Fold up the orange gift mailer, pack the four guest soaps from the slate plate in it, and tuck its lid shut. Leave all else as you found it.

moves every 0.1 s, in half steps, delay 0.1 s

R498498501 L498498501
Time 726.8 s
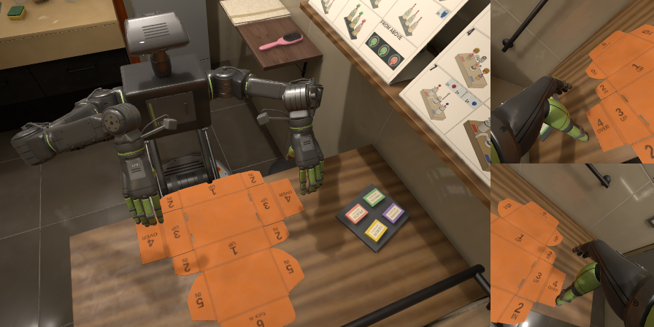C554 R445676346499600500532501405096t515488623i521606624m504606625r487607622l472604602e367659377 L542683374500600499468501595096t515512623i521394624m504394625r487393622l472396602e558679454

B498495503
B494485508
B490475514
B489474514
B493484508
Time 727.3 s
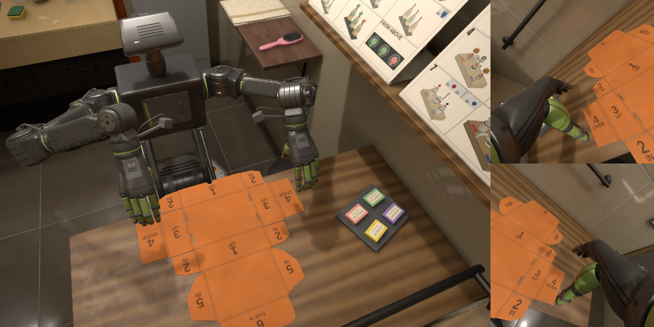C554 R441676347499600500535501406096t515488623i521606624m504606625r487607622l472604602e363659376 L537683377500600499465501594096t515512623i521394624m504394625r487393622l472396602e552678457

hold
hold
hold
hold
R488496503
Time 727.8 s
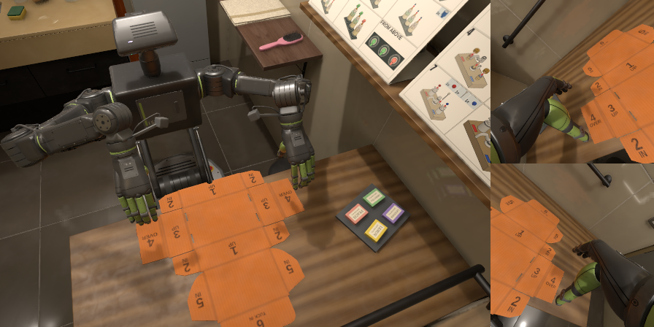C554 R440676347498600500535501406096t515488623i521606624m504606625r487607622l472604602e361659375 L536684378500600500464500593096t515512623i521394624m504394625r487393622l472396602e548679459

L491492504
hold
hold
hold
hold
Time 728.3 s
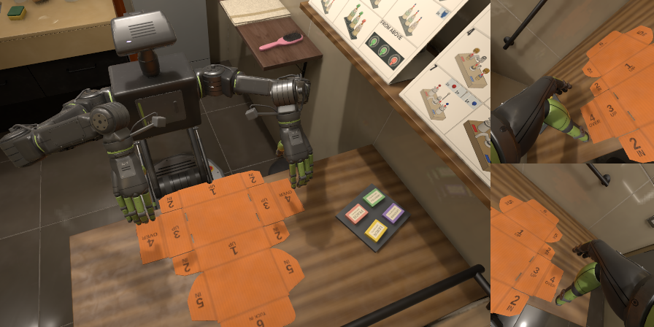C554 R439676347499600500535501406096t515488623i521606624m504606625r487607622l472604602e360659375 L535683378500600499464501593096t515512623i521394624m504394625r487393622l472396602e548678459

Lt500502499i500497498m500499499
Lt500509496i500489495m500493497r500497498l500499499
Lt500517490i500481488m500485491r500489494l499493495
Lt498519487i500480486m500483489r500485491l499489492
Lt500515488i500489490m500484487r500484489l498482484
Lt499508492i500492492m500489491
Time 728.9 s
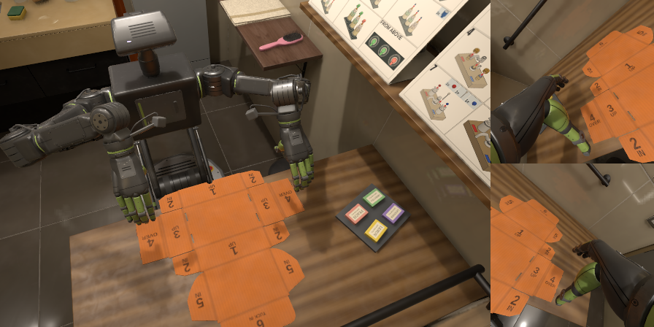C554 R439676347499600500535501406096t515488623i521606624m504606625r487607622l472604602e360659375 L535683378500600499464501593096t514531612i521376613m504378615r487381614l471388597e548678459

Lr500494494l499492492
Lt500501498m500498498r500495495
Lt501501499r500496496l499496496
L500500494497498499500l499496496
L508506473490496497500
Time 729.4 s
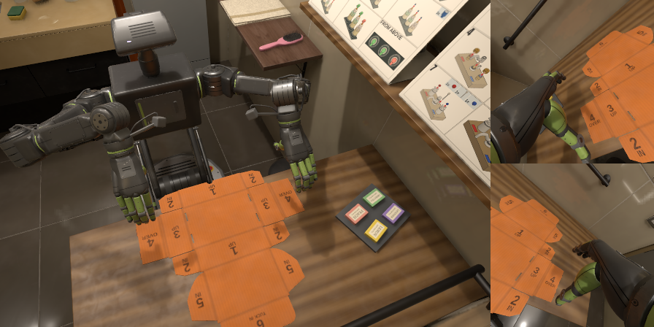C554 R439676347499600500535501406096t515488623i521606624m504606625r487607622l472604602e360659375 L535683378500600499464501593096t515536606i521370607m504370608r487370605l470377586e548678459

L521518446478492494500
L533528422468490489500
L537532410462492485500
L535532410461494483500
L529530422463498483500
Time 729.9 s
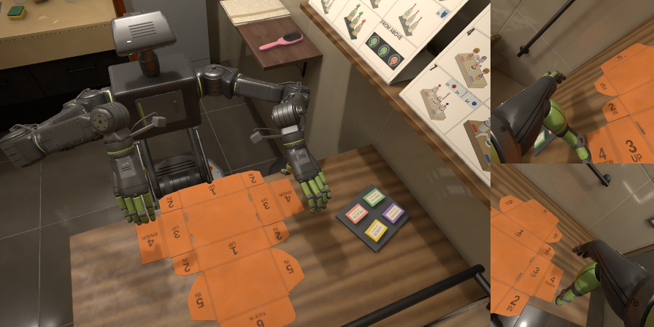C554 R439676347499600500535501406096t515488623i521606624m504606625r487607622l472604602e360659375 L543689359510596475459527587096t515537606i521370607m504370608r487369604l469375583e548685457

Re500500500 L519524440470500484500e496544491
L509514464480502489500
L502504484489502494500
L498500496
hold
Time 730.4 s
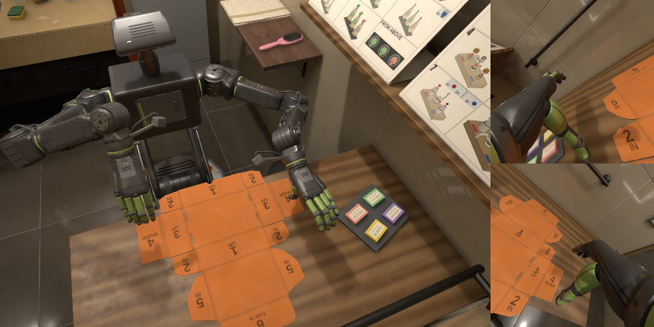C554 R439676347499600500535501406096t515488623i521606624m504606625r487607622l472604602e360658375 L548694347519588457463547580096t515537606i521370607m504370608r487369604l469375583e547693455

hold
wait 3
L497494503
hold
L496494502
hold
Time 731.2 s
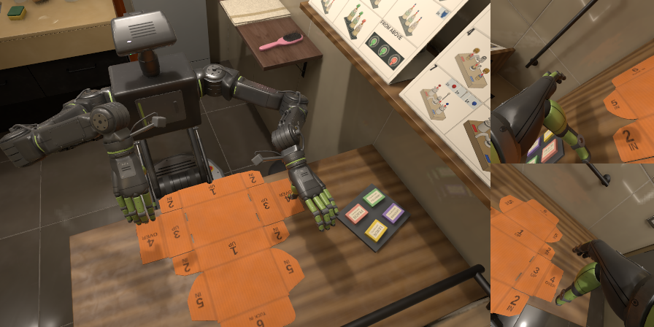C554 R439676347499600500535501406096t515488623i521606624m504606625r487607622l472604602e360658375 L548694347519588457463547580096t515537606i521370607m504370608r487369604l469375583e547693455

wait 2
Rt500496499i500505498m500502499r500501500
Rt500488494i500513493m500509495r500506497l500502498
Rt499482489i500518489m500513491r500514492l499509494
Rt500482486i500517487m500520485r500516489l499513490
Rt501487489i500514487r500516487l497519483
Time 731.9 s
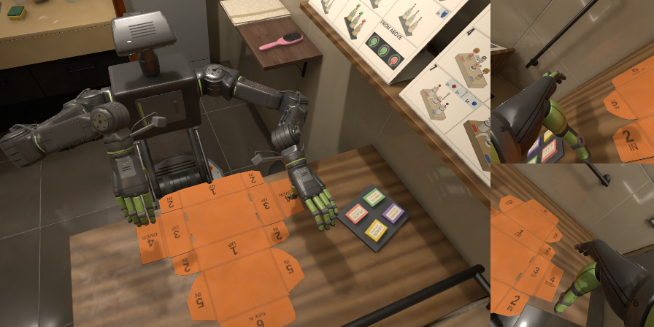C554 R439676347499600500535501406096t514473615i521618618m504617618r487617616l472608600e360658375 L548693347519588457463547580096t515537606i521370607m504370608r487369604l469375583e547693455

Ri500504494m500510492l498513487
Rt500497497i500504495r500507494
Rl500503496
hold
R501498502501500497500
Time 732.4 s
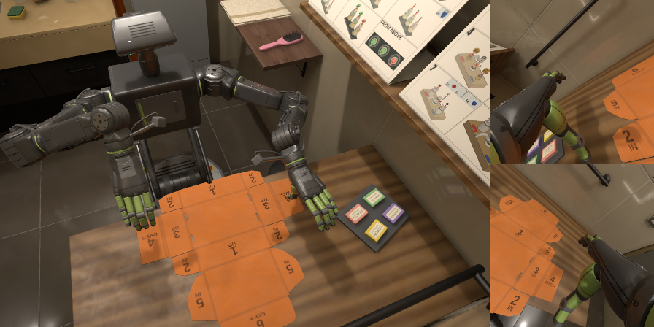C554 R439676347499600500535501406096t515464606i521629607m504630608r487631605l470624585e360658375 L548693347519588457463547580096t515537606i521370607m504370608r487369604l469375583e547693455

R507502506504500494500
R515506511508502488500
R526510515513502480500e497508497
R534512521517504474500e495508498
R540510525524506469500e496512495
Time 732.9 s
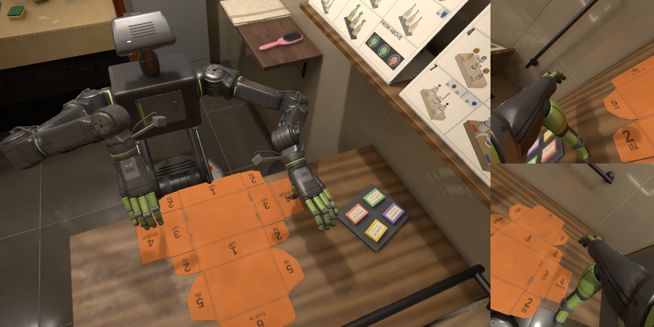C554 R444678350511599508534504406096t515464606i521629607m504630608r487631605l470624585e360660375 L548694347519588457463547580096t515537606i521370607m504370608r487369604l469375583e547693455

R547508531533508463500e498514494
R553502535540512456500e493518494
R556496538547514451500e495520493
R559482539554518448500e489524494
R559470539564522444500e491526493
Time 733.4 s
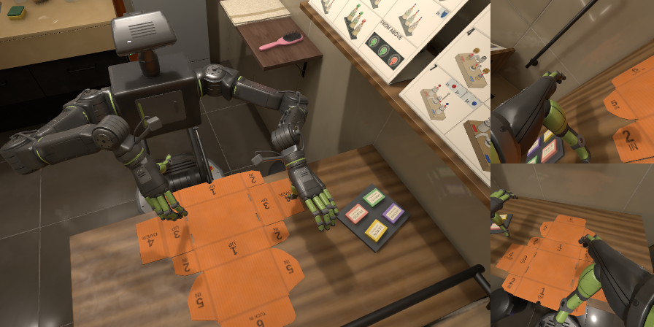C554 R460678360549579537530525408096t515464606i521629607m504630608r487631604l470624585e359664373 L548694347519588457463547580096t515537606i521370607m504370608r487369604l469375583e547693455

R553454535574524442500e489526494
R547442524584526442500e487528494
R537432511593528443500e487530494
R526426496602528443500e487530494
R514422477609528445500e485532495
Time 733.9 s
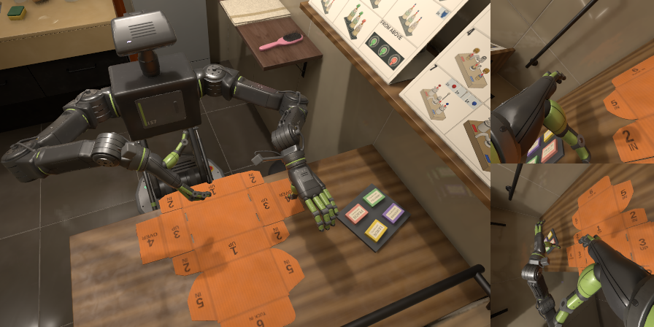C554 R475661367585504553535571439096t515464606i521629607m504630608r487631604l470624585e357670372 L548693347519588457463547580096t515537606i521370607m504370608r487369604l469375583e547693455

R501424454616528445500e486530497
R486432432622526444500e484532498
R474444414626522444500e486534497
R462456401628520444500
R456474392628518442500
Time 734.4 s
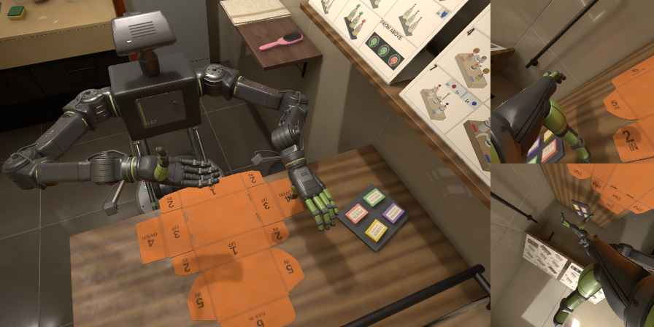C554 R473641347572432487569570516096t515464606i521629607m504630608r487631604l470624585e353678371 L548693347519588457463547580096t515537606i521370607m504370608r487369604l469375583e547693455

R452490392624514439500
R452504397622512438500
R455520404617512437500
R457538414612514440500e509520496
R462556427606514442500e516512496
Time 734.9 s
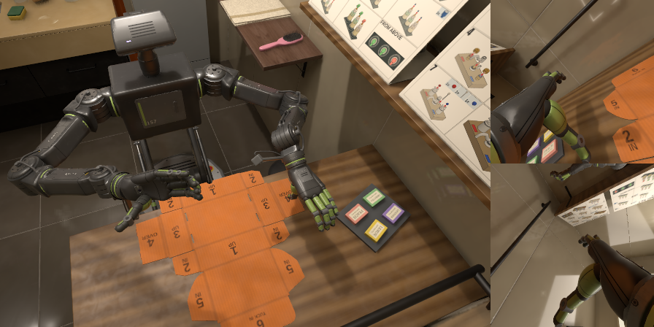C554 R460643316532466411590482539096t515464606i521629607m504630608r487631604l470624585e353685370 L548693347519588457463547580096t515537606i521370607m504370608r487369604l469375583e547693455

R467568440600516444500e514512497
R473582455596518450500e514516497
R475584469590518455500e514514497
R479590485583520460500e512514497 Le500500500
R481586497576520465500e514512497
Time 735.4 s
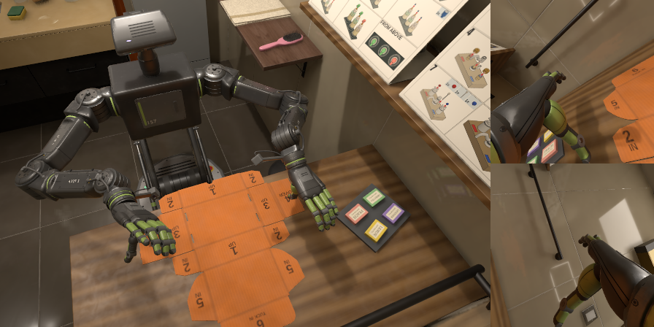C554 R451667302518542411569430481096t515464606i521629607m504630608r487631604l470624585e356689369 L548693347519588457463547580096t515537606i521370607m504370608r487369604l469375583e547693455

R485578506568520470500e512512497
R487570512560518478500e512508497
R490562517552516483500e512504497
R490548519542516485500e508508499
R492538518534514488500e508508499
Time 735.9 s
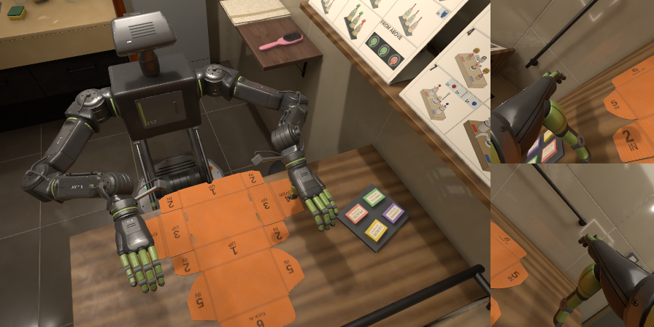C554 R448689306519581444545442432096t515464606i521629607m504630608r487631604l470624585e358692369 L548693347519588457463547580096t515537606i521370607m504370608r487369604l469375583e547693455

R495530515526510494500e508504499
R495518509516506498500e500498500
R496506506507502497500
hold
R498496501500500500500
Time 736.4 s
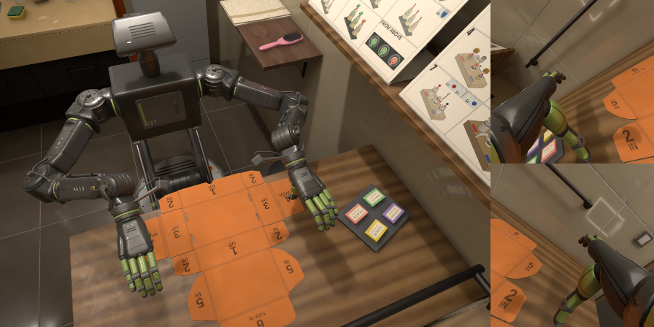C554 R447695309520588457537453420096t515464606i521629607m504630608r487631604l470624585e359692369 L548694347519588457463547580096t515537606i521370607m504370608r487369604l469375583e547693455

R498498501
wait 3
R496496502
hold
R497496503
hold
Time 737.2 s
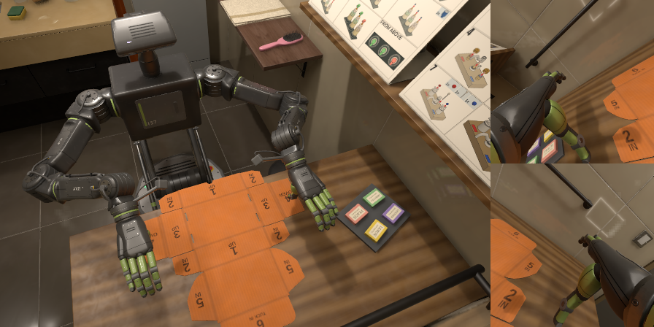C554 R447695309520588457537453420096t515464606i521629607m504630608r487631604l470624585e359692369 L548693347519588457463547580096t515537606i521370607m504370608r487369604l469375583e547693455

hold
R498498501
hold
Re500500500 L499498503e500496500
Re500498500 Le501492502
Re498494501 Le501492502
R498500501e496492502 L498500501e501492502
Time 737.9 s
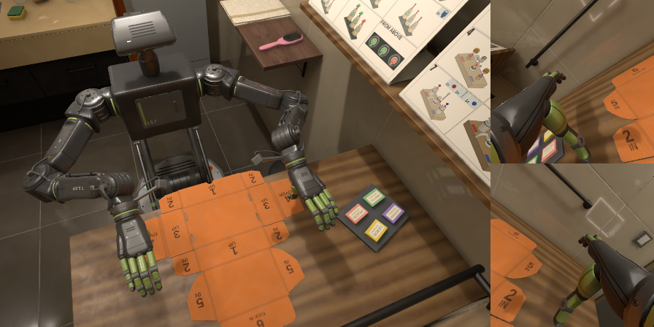C554 R447695309520588457537453420096t515464606i521629607m504630608r487631604l470624585e359692369 L548693347519588457463547580096t515537606i521370607m504370608r487369604l469375583e548692456

Re496490502 Le501488502
Re496490502 Le500484506
Re496488502 Le500484506
Re494484502 Le500482506
Re494484502 Le500482506
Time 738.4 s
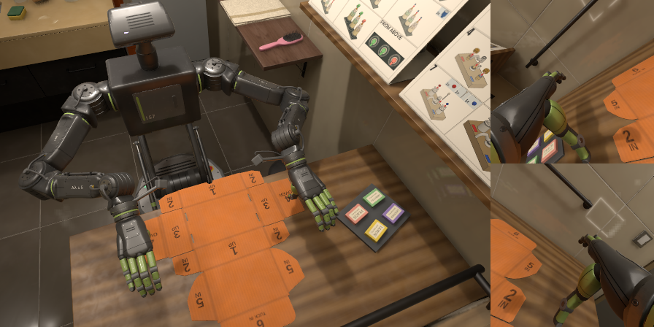C554 R447695309520588457537453420096t515464606i521629607m504630608r487631604l470624585e358689369 L548693347519588457463547580096t515537606i521370607m504370608r487369604l469375583e548689457

Re495482504 Le500478506
Re495482504 Le500478506
R498500501e495480504 L499498503e500474506
Re495480504 Le500476506
Re497480503 Le500478504
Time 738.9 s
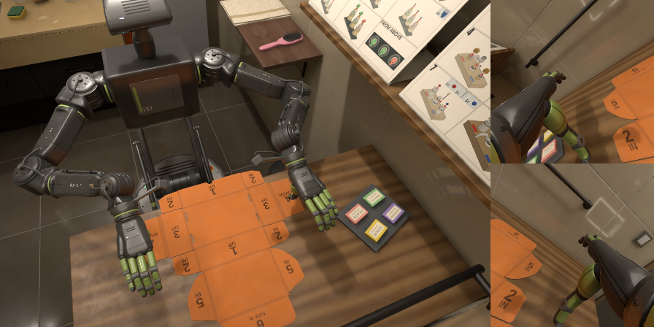C554 R447695309520588457538453420096t515464606i521629607m504630608r487631604l470624585e356683370 L548694347519588457463547580096t515537606i521370607m504370608r487369604l469375583e548681459

Re498482505 L496498502e499480503
Re500482504 Le497476503
Re498478505 Le497474503
Re498478505 Le497474503
Re500478504 Le497474503
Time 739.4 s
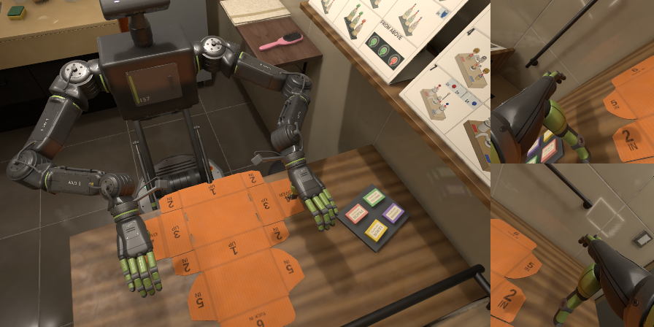C554 R447695309520588457537453420096t515464606i521629607m504630608r487631604l470624585e355678371 L548694347519588457464547580096t515537606i521370607m504370608r487369604l469375583e548676461

Re500478504 Le497474503
Re500480506 Le496476502
R498496501e502478506 Le496476502
Re502478506 L496496502e496476500
Re502482506 Le496480500
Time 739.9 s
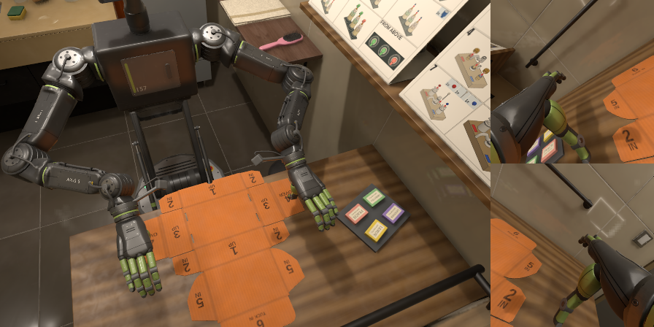C554 R447695309520588458537453420096t515464606i521629607m504630608r487631604l470624585e355672373 L548694347519588457463547580096t515537606i521370607m504370608r487369604l469375583e547669462

Re502486504 Le496484500
Re503488503 L499496503e497488499
Re503490503 Le497490499
hold
Re503494501 Le498494496
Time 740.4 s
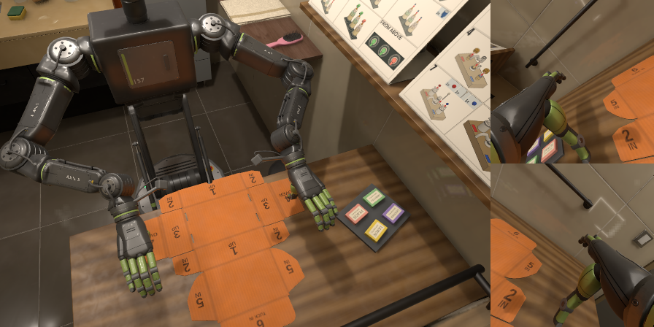C554 R447695309520588458538453420096t515464606i521629607m504630608r487631604l470624585e355668374 L548694347520588458464547581096t515537606i521370607m504370608r487369604l469375583e547665462

R497496503
hold
hold
R498496501
hold
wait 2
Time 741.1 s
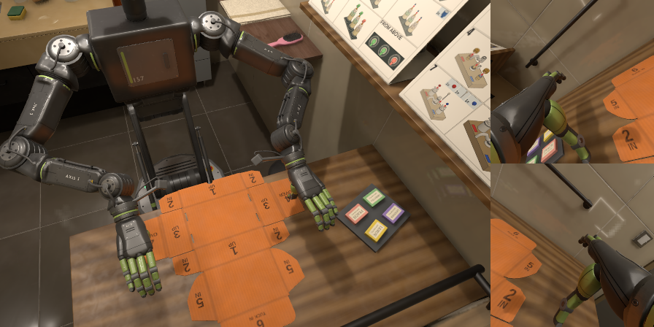C554 R447695309520588458537453420096t515464606i521629607m504630608r487631604l470624585e355667374 L548694347519588458464547581096t515537606i521370607m504370608r487369604l469375583e546664462

Le490524497
L498496501e481546497
Le477552496
L498496501e474552495
Le472550494
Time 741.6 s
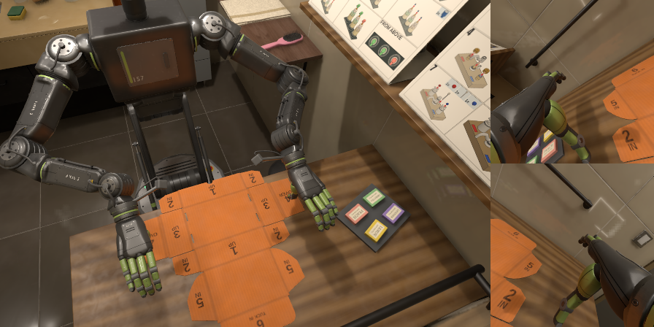C554 R447695309520588458538453420096t515464606i521629607m504630608r487631604l470624585e355667374 L548694347519588458464547581096t515537606i521370607m504370608r487369604l469375583e544671462

Le468550491
Le465550488
L496496502e462550485
Le457548485
L498496501498500501500e454546482
